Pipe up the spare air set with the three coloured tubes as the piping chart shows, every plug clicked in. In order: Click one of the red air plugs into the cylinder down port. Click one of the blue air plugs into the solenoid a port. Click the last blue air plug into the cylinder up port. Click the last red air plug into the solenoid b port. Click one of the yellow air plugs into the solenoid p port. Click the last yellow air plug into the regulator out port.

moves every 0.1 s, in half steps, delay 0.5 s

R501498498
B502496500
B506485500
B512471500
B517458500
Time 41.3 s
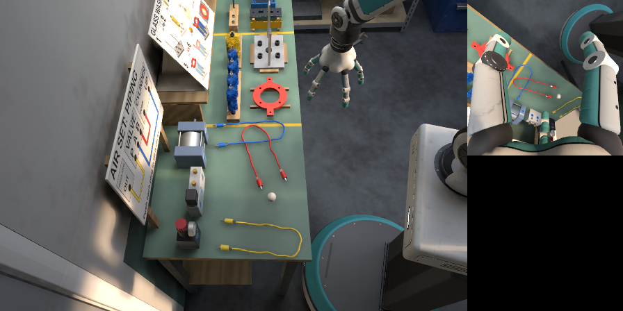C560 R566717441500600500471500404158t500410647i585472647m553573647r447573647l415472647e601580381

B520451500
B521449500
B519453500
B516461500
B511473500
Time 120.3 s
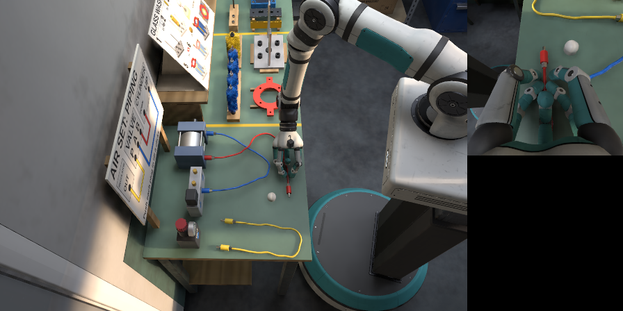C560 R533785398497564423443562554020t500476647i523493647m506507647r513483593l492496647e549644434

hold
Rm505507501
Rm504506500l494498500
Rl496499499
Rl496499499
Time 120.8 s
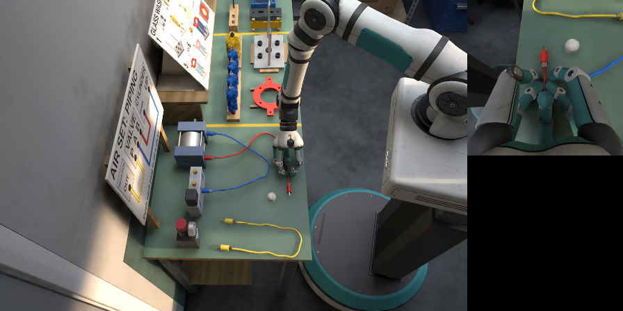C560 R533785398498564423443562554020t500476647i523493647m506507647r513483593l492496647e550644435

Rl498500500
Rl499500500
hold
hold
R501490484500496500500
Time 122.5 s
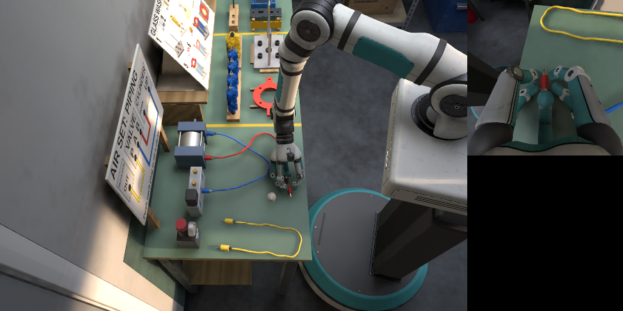C560 R533784384507564424437562546028t500476647i523493647m512516647r513483593l481494647e543643424

Rm495494500l508503500
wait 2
Rm497496499l505502499
Rm495494498l507503498
Rm492492496l510504496
R503500499m490490494l512505495
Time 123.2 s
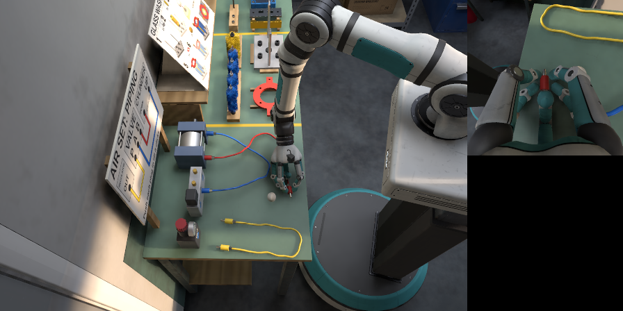C560 R533785383507564424437562546026t500476647i523493647m511514647r513483593l483495647e543644424

Rm488489491l513506492
Rm488491492l513508492
Rm488493492l511509492
hold
hold
R502486501
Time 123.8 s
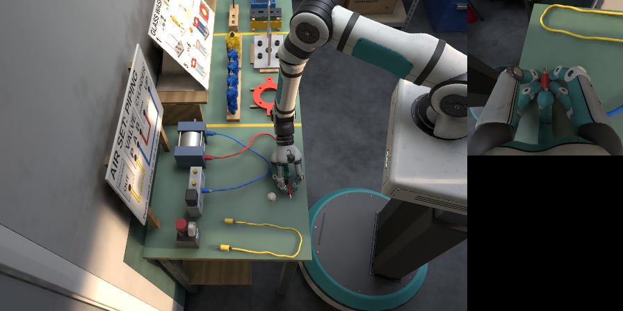C560 R533785383507564424437562546024t500476647i523493647m509511649r513483593l487494649e543644424

R502470501500502500500
R500458500500510500500
R497450501500522500500
R486448503500534500500
R472452503500544500500
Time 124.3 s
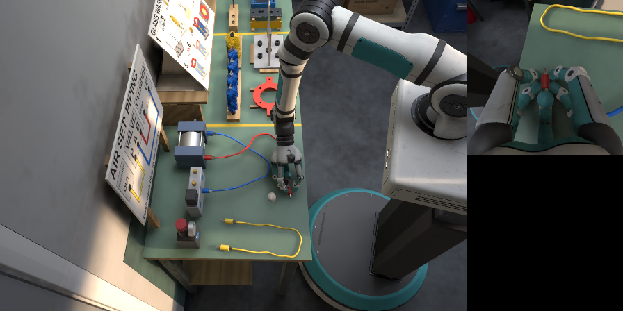C560 R533784383507564424437562546024t500476647i523493647m509512648r513483593l487495648e543644424

R463464502500548500500
R458478501499550502500
R457488500499550502500
R458492501500550500500
R458494501500550500500
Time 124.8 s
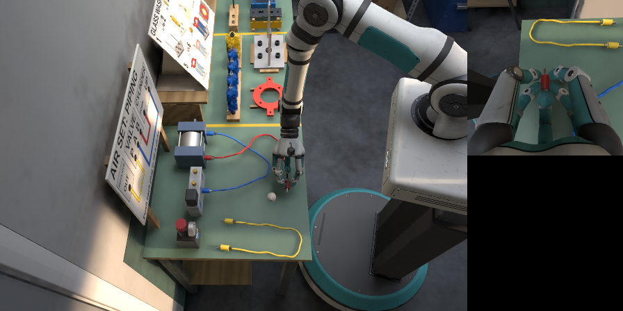C560 R530773384491565424447562558024t500476647i523493647m508512648r513483593l487496648e546632425

R458494501499550502500
R460494499499550502500
R460494499502550501500
R460494499502550501500
R458494498500550500500
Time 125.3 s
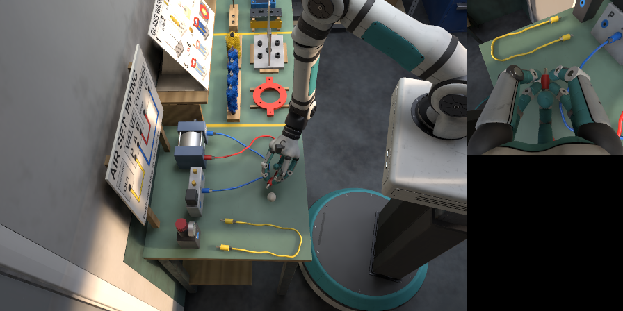C560 R518768384458565436480562576024t500476647i523493647m508512648r513483593l487496648e547626423

R454496500500550500500
R450496500502552501500
R446496502502552501500
R443496503501548503500
R442498507501540503500
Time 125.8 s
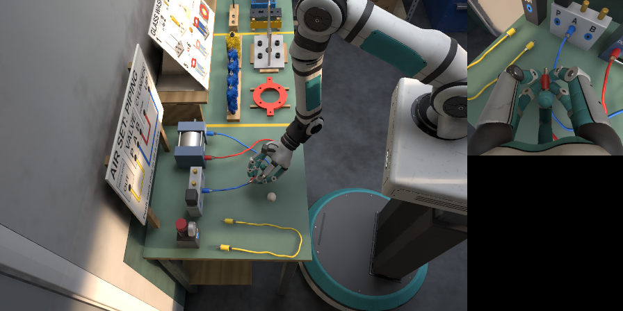C560 R505767385434565462516562577024t500476647i523493647m508512648r513483593l487496648e543625413

R443504510502528501500
R442520511500516500500
R442534511
R457534507
R479524503
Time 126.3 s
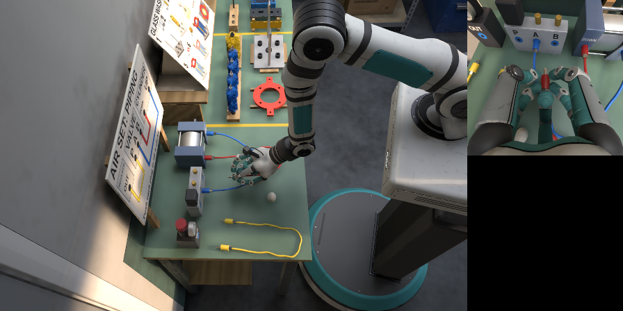C560 R490766387424564495548562562024t500476647i523493647m508512648r513483593l487496648e538624392

R494512501
hold
hold
hold
hold
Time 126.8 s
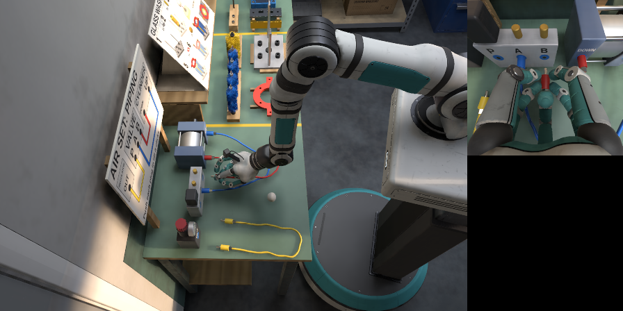C560 R476774390424565503555562556024t500476647i523493647m508513648r513483593l487496648e535631387

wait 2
R488496499499498497500
R477494499500498493500
R477492502500498493500
R483492500
R487494501500498500500
R490498501
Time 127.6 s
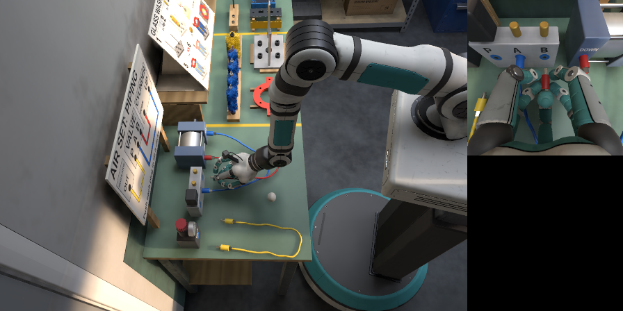C560 R475775390424565503555562557024t500476647i523493647m508513648r513483593l487496648e534633387

R492498502
R493498503
R493496503
R494496501
R494496501500500500500
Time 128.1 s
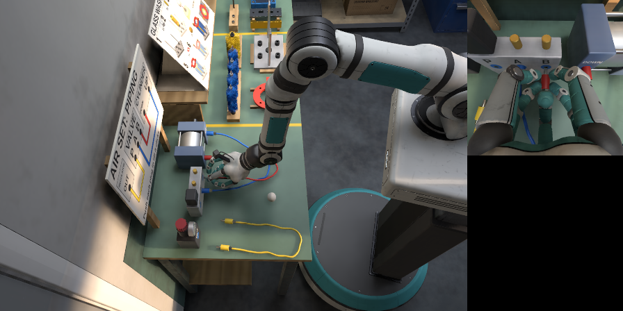C560 R469774390426567501556560558024t500476647i523493647m508513648r513483593l487496648e535631387

hold
hold
hold
hold
Rm502503500l493498500
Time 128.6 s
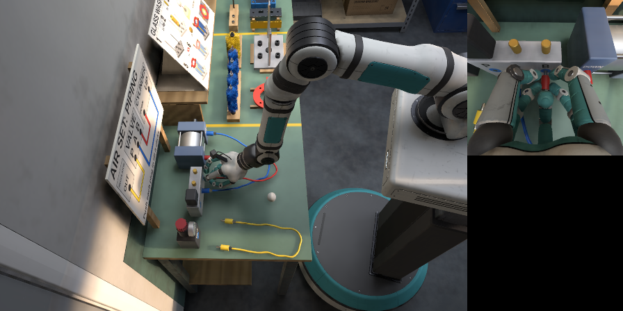C560 R467774390426568501556560558024t500476647i523493647m507514648r513483593l486497648e534632388

Rm503505500l492497500
Rm504505501l492497500
hold
Rm502500500l500499500
Rm501498499
Rm501498498l503500499
hold
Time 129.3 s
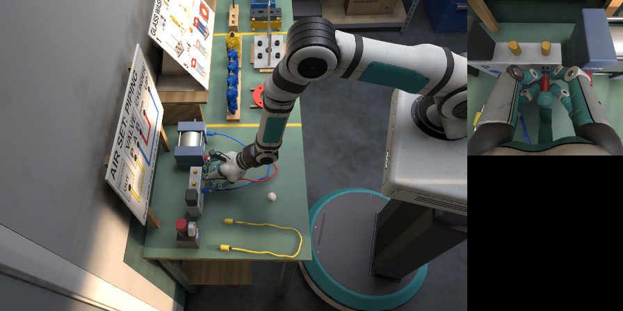C560 R467774390426568501556559558027t500476647i523493647m509517648r513483593l481495648e534631388

hold
R509502501501502503500
R513508502499502504500
R516512501501502506500
R515510503501502506500
R511504502499500504500
R506500502
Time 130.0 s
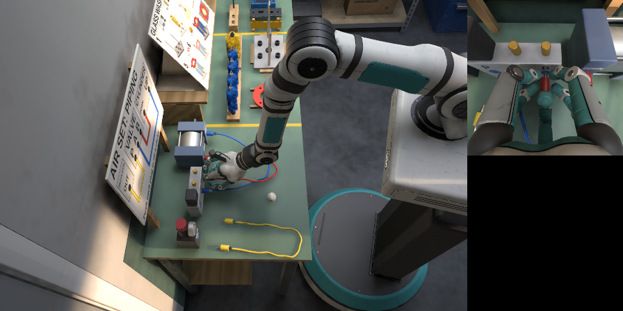C560 R467774390426568501556560558028t500476647i523493647m512516647r513483593l480494647e534631388

hold
hold
Rt500504500i496501500m495493500l508503500
hold
Rm495493500l508503500
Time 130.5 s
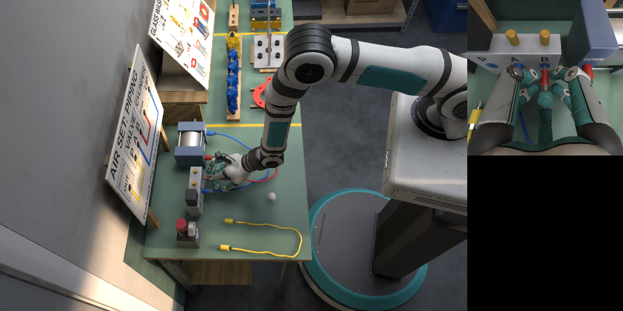C560 R470776390424564503554562557028t500476647i523493647m512517647r513483593l481493647e533635387

Rm496494499l507502499
Rm495493499l508503499
hold
Rm495492498l509503498
Rm492489494l513505494
Rm490486491l515505492
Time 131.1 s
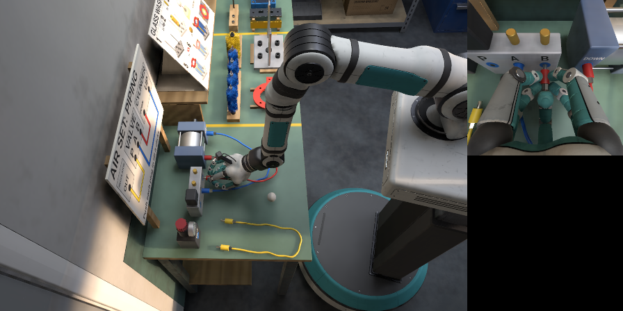C560 R470776390424564503554562557021t500479647i520494647m508511647r513483593l487496648e533635387

hold
hold
R496490502
R493486503
R491488503
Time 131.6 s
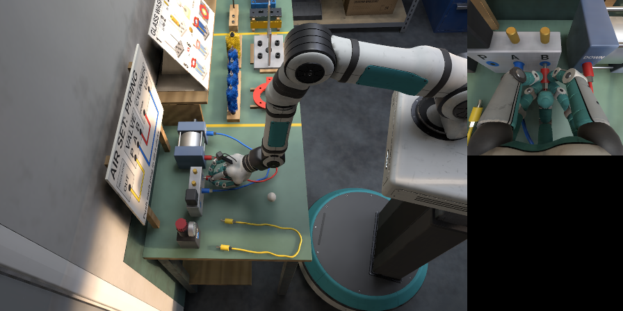C560 R470776390424565503554562557020t500480647i519494647m507510650r513483593l489496650e533635387

R487490501
R483490500
R480490501
R476488503
R472488503l516503492
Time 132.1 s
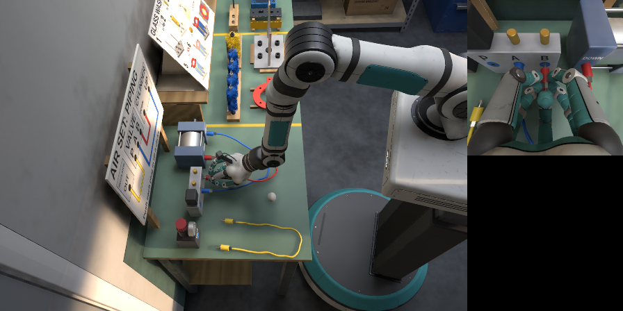C560 R470775390424565503554561557019t500480647i519494647m508509650r513483593l489496650e534634388

R469486503m493485492
R472488503
R470486502m493484491
R467488502l518501491
hold
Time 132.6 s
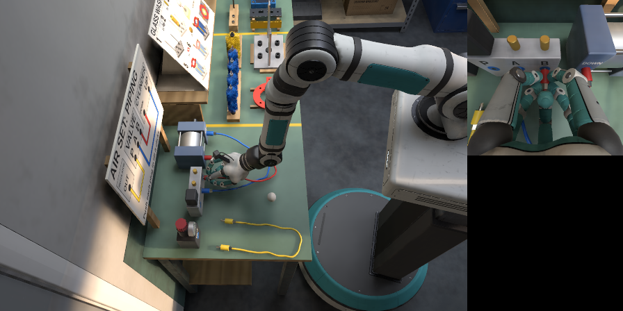C560 R468774390425566503555561557019t500480647i519494647m505511650r513483593l487498650e534633387

R472490503
R484496502
R497500501
R506502502
R509500501
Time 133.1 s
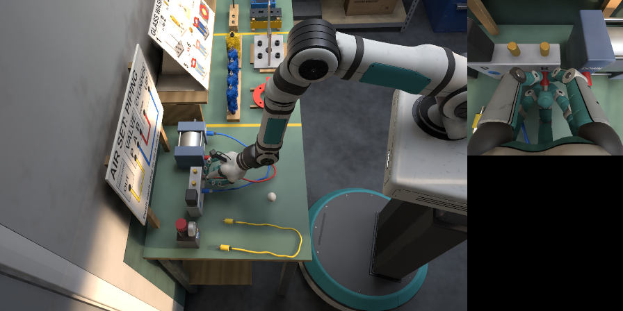C560 R466774390425566503556560557021t500480647i519494647m503514650r513483593l484502651e534633387

R509498501m491486491l516504491
Rl515507492
Rm489489492
Rl514508492
hold
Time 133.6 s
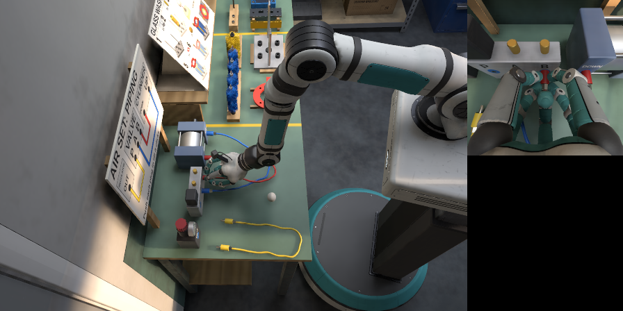C560 R467774390424565503555561557020t500480647i519494647m505511650r513483593l487498650e534633387

Rm489489491
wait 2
Rt500496500i504499500m505507501l492497501
hold
Rm505507501l492497501
Rm504507500l493498500
Rm502504499l496499499
Rm501502499
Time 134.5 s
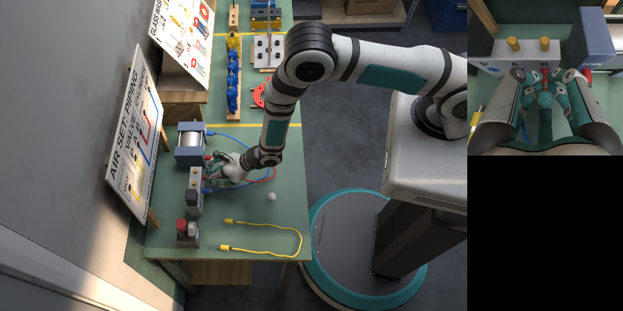C560 R468775390424564503554562557019t500480647i519494647m507509649r513483593l488496650e534634387

Rm500499498l500500498
Rl502501497
Rm500499498
Rm500500499
hold
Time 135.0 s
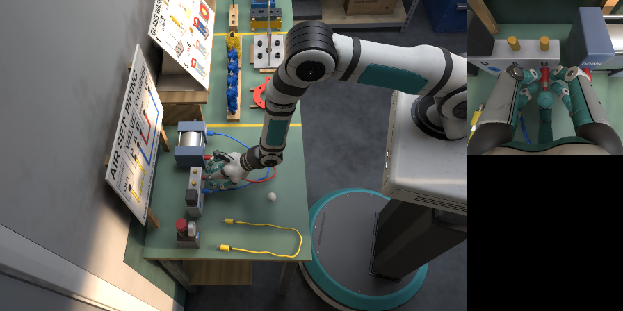C560 R468774390423564503554562557028t500476647i523493647m512517649r513483593l479493650e534634387

hold
R509484501
R520466499
R533454486500502500500
R544450467500504500500
R548466443500506500500
R549486424500506500500
R547498416500506500500
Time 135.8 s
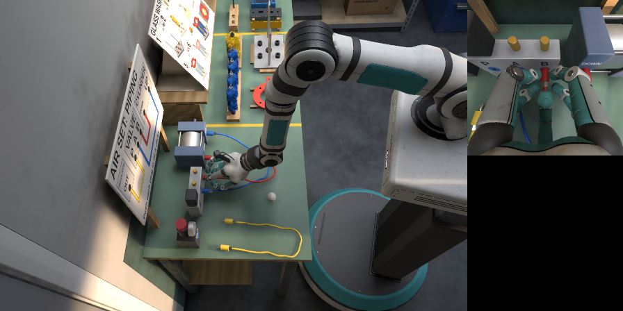C560 R469773390423564503554562557028t500476647i523493647m512516647r513483593l481494647e534632387

R547504416499508502500
R546510418500508500500
R546518420500508500500
R539526435
R528532454500504500500
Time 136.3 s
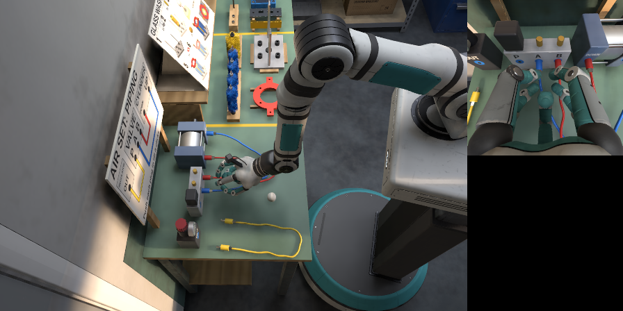C560 R480764378424565505556562555028t500476647i523493647m512516647r513483593l481494647e538622376

R521530473
R514522486
R507510493
hold
hold
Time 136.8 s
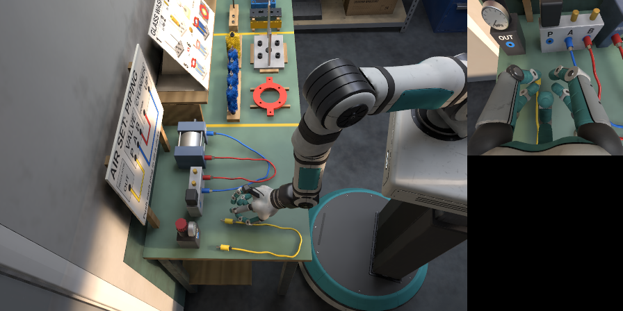C560 R491768357424564510559562551028t500476647i523493647m512516647r513483593l481494647e541626351

hold
hold
R492506504
R482518505
R474528507
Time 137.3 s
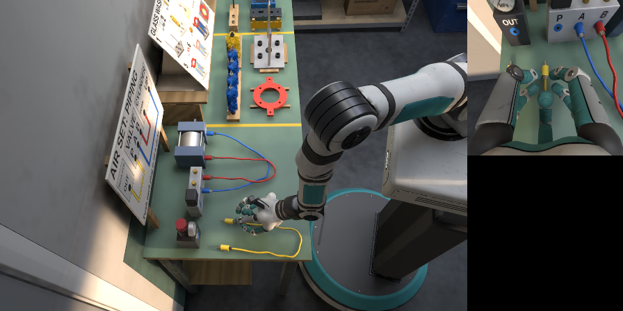C560 R494774352424564511560562551028t500476647i523493647m512516647r513483593l481494647e542631346

R472534505
R478532504
R486524503
R493516503
R496512502
R499506502
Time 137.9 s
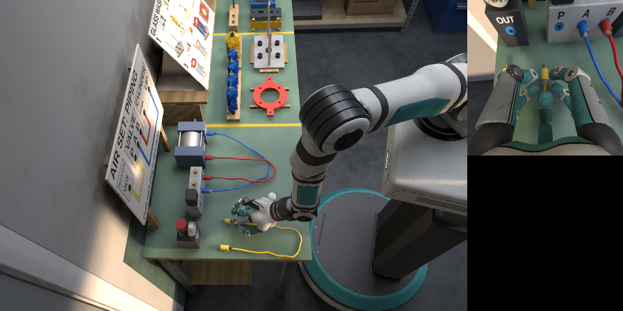C560 R489779353424564511560562551028t500476647i523493647m512516647r513483593l481494647e540635347

hold
Rl499500500
hold
hold
Rm495493500l508503500
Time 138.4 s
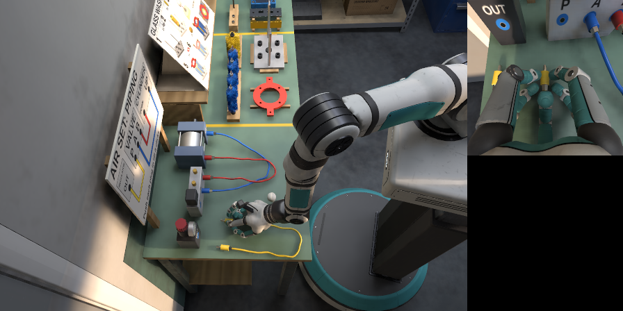C560 R486785353424564511560562551028t500476647i523493647m512516647r513483593l481494647e538642349

hold
Rm495493500l508503500
Rm495493499l508503499
Rm494494499l508503499
Rm493494499l508503499
Rm491493497l510504497
Rm488490492l513506493
Rm488491492l513507492
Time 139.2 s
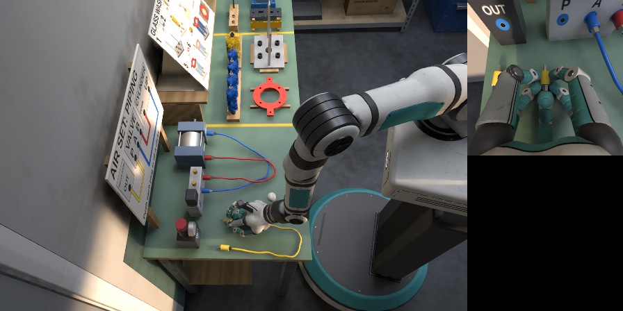C560 R486785353424564511560562551024t500476647i523493647m509511648r513483593l486495648e538642349

hold
hold
R502486501
R501470503499498502500
R493454514501494503500
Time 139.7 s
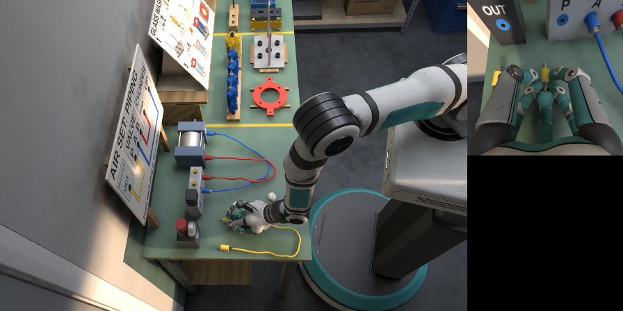C560 R486784353424564511560562551022t500476647i523493647m507509650r513483593l489495650e538642349

R483448529502490501500
R465462544500486500500
R457484553500486500500
R462494542
R474496524
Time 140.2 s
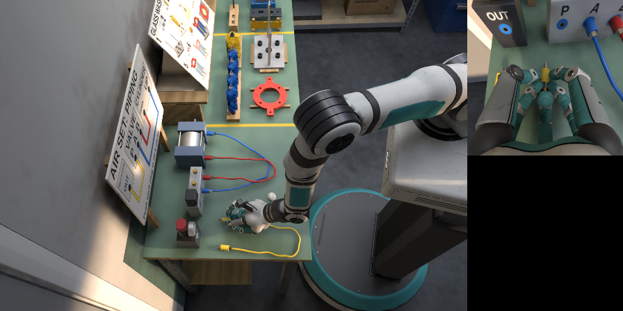C560 R485782353424564510560562551022t500476647i523493647m507509650r513483593l490495650e538640349

R489496509
hold
R502498501
hold
hold
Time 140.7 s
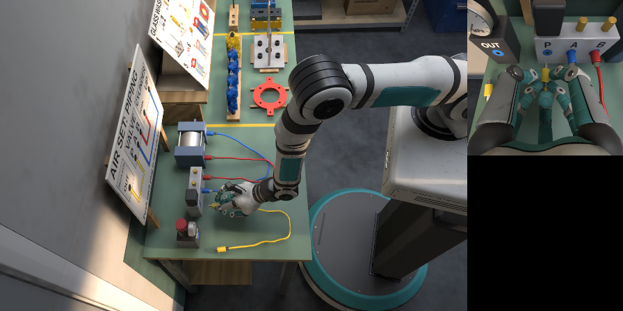C560 R476774364423564503554562557022t500476647i523493647m507509650r513483593l490495650e536633364

R497498501498496496500
R492496502498494492500
R491494503500496493500
R492496502500496493500
R493498500
R492496502
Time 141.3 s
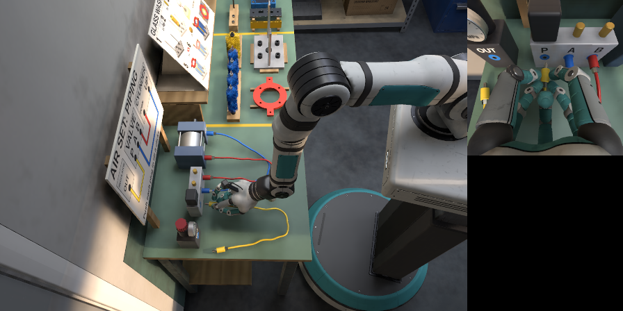C560 R475774365423564504554562557022t500476647i523493647m507509650r513483593l490495650e535633365

R492496502
R492496502
R494498501
R494498501
hold
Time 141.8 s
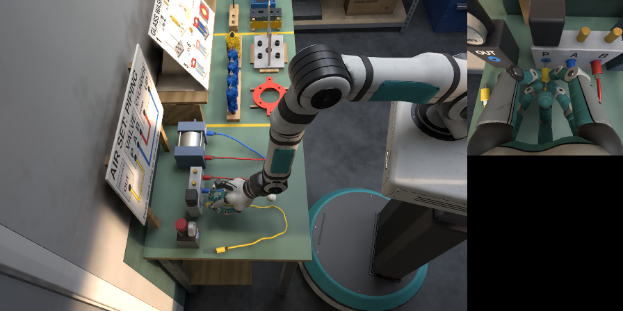C560 R472774365427569500556559559022t500476647i523493647m507509650r513483593l490495650e536631368

R498496503
hold
hold
hold
Rt500508500i493502499
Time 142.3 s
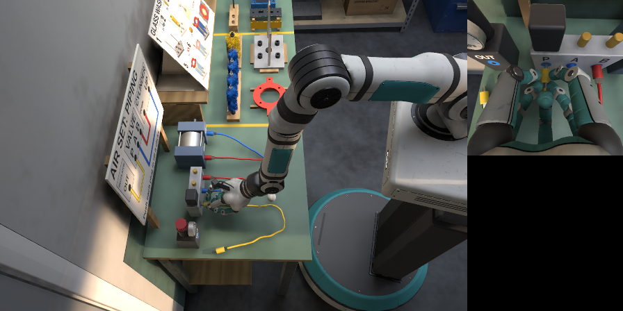C560 R470774365427569500556559559022t500476647i523493647m506510650r513483593l489496650e535631368

hold
Ri493502500
hold
hold
hold
hold
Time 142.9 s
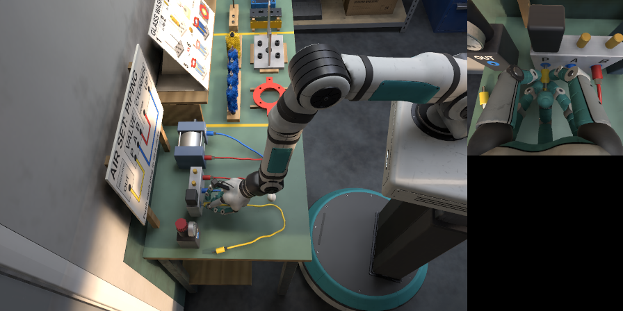C560 R470774365427569500556559559021t500477647i522493647m506510650r513483593l489496650e535631368

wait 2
R497498501
R494498501501502503500
R492498502499502504500
R490496501498502506500
R484494502499504509500
R480492501499504509500
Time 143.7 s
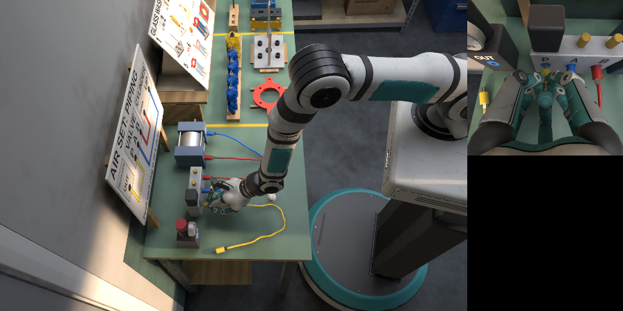C560 R470774365427569500556559559017t500484647i515495647m506510650r513483593l489496650e535631368

R477490502
R473490501499502504500l515503492
R472490503m492486492l516502492
R467490502m493486492l516502492
R472492503
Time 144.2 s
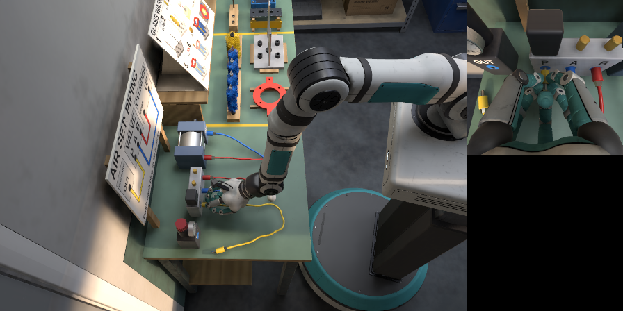C560 R468774365425566501555561557017t500484647i515495647m505512650r513483593l488498650e535632368

R470492502m493486492
R470494502
R474494502
R486500503
R499504502
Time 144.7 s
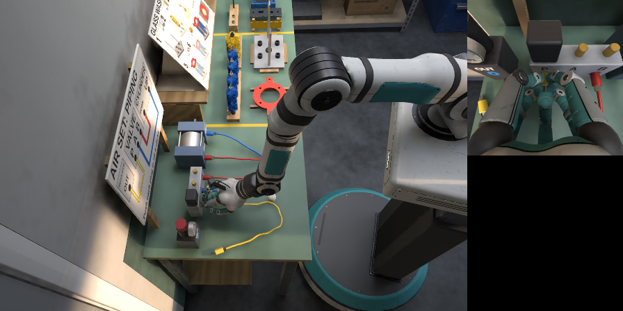C560 R466773365425566502555561557019t500484647i515495647m503515650r513483593l485501650e535632368

R506506502
R511504502
R509502501m491489493l514505493
Rm490491493l513507493
R506498502l511508493
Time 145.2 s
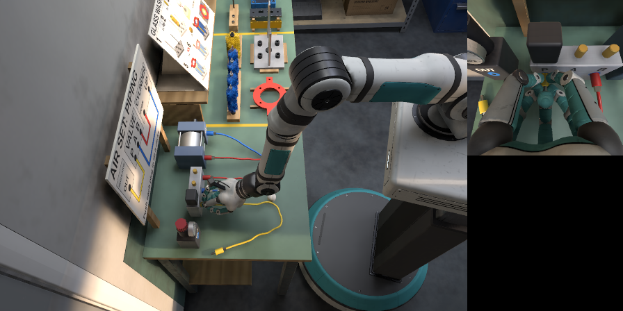C560 R466773365425566502555561557019t500484647i515495647m503515650r513483593l485501650e535632368

Rm489492493
hold
hold
Rt500492500i508497500m505507501l492497501
hold
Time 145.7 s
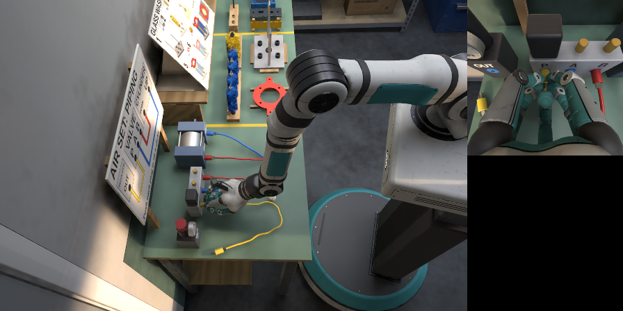C560 R467774365424564502554562556017t500484647i515495647m506510650r513483593l489496650e535633367

Ri507498500m505507501l492497501
Rm504504500l494498500
Rm502501499l498499499
Rm501501498l499500498
Rm500500498l501500498
Rm500500498l500500498
hold
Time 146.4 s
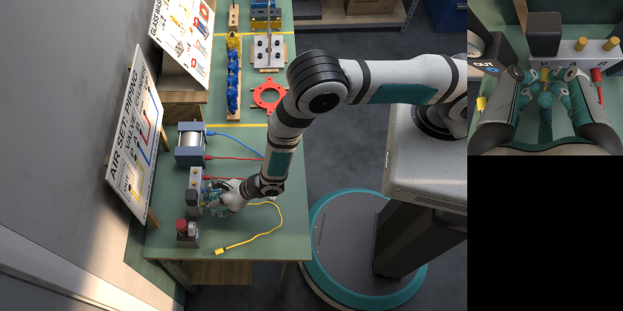C560 R468774365423564502554562556027t500476647i522493647m511516650r513483593l482494650e535633367

hold
R510482499
R519466496
R532456481500494500500
R542454463500486500500
R541470439502478501500
R536492421502470501500
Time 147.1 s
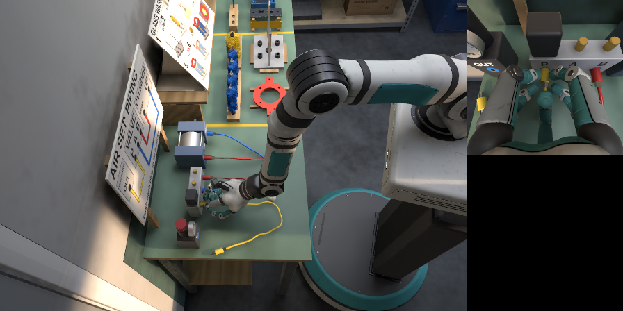C560 R468774365424564502554562556028t500476647i523493647m511516647r513483593l481494647e535633367

R536508414500468500500
R534516417500468500500
R529526432500472500500
R525534452500480500500
R517530471500490500500
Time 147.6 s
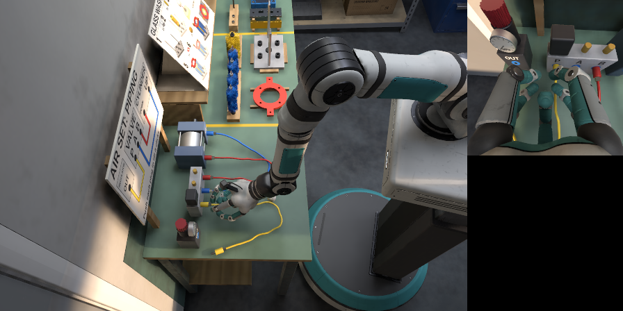C560 R476764356424564495548562562028t500476647i523493647m512517647r513483593l481493647e539623363

R512522482497494501500
R507510493
R504502501500500500500
hold
hold
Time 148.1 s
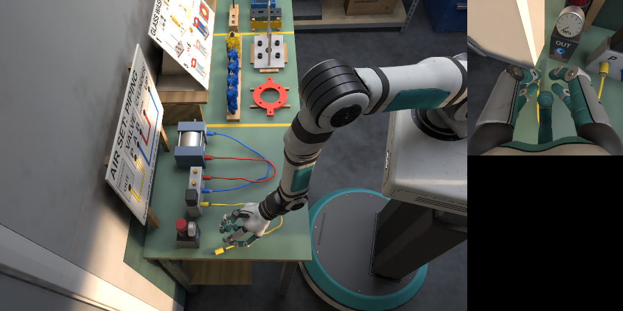C560 R484770336427565476531561573028t500476647i523493647m512517647r513483593l481493647e540629354

hold
R493506500
R483518496
R478530493
R478534493
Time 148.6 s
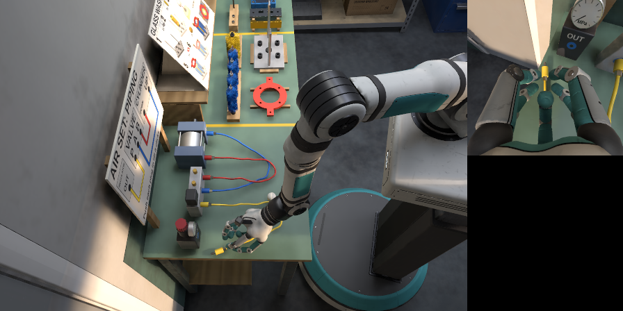C560 R485774333428564474529562573028t500476647i523493647m512517647r513483593l481493647e539632353

R482530495
R488524497
R494516498
R497510501
R499504502
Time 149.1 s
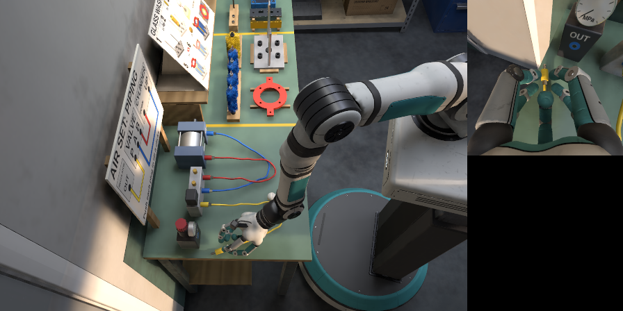C560 R481779332428564474529562573028t500476647i523493647m512517647r513483593l481493647e538636352

R500500500
hold
Rm501501499l500501499
R503498502
hold
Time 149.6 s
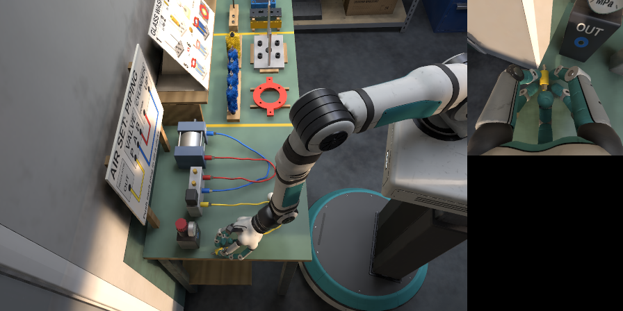C560 R478785331428564474529562573028t500476647i523493647m512516647r513483593l481493647e537643352

hold
Rm500500501
Rm495493500l508502500
hold
Rm495493500l508502500
Rm495493499l508503499
